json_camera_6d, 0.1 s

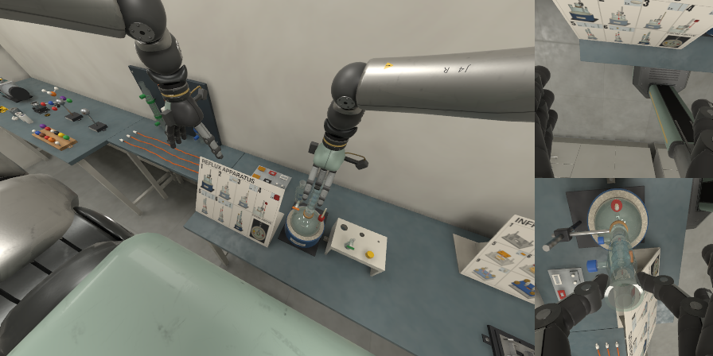R 167 10 568, -3 67 74, -44 66 -61, 19, tips 0 -20 143, 23 77 145, 0 17 146, -23 77 145. L -204 -93 519, 0 64 77, 90 33 -28, 126, tips 0 76 145, 23 -74 147, 0 -74 147, -23 -74 147. Base. Camera 829, 0 -64 -77
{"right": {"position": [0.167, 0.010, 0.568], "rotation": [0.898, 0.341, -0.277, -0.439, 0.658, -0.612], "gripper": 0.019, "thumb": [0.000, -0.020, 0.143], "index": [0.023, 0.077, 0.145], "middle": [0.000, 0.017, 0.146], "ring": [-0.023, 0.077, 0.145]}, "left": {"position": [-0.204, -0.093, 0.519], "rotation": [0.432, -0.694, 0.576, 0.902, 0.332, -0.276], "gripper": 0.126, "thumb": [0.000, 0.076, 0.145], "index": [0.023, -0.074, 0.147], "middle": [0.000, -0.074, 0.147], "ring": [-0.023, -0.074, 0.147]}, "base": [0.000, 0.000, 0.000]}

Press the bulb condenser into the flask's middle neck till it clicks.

{"right": {"position": [0.167, 0.016, 0.574], "rotation": [0.898, 0.340, -0.279, -0.439, 0.656, -0.614], "gripper": 0.001, "thumb": [0.000, 0.009, 0.130], "index": [0.023, 0.077, 0.145], "middle": [0.000, -0.026, 0.118], "ring": [-0.023, 0.077, 0.145]}, "left": {"position": [-0.204, -0.093, 0.519], "rotation": [0.432, -0.693, 0.577, 0.902, 0.331, -0.277], "gripper": 0.126, "thumb": [0.000, 0.076, 0.145], "index": [0.023, -0.074, 0.147], "middle": [0.000, -0.074, 0.147], "ring": [-0.023, -0.074, 0.147]}, "base": [0.000, 0.000, 0.000]}
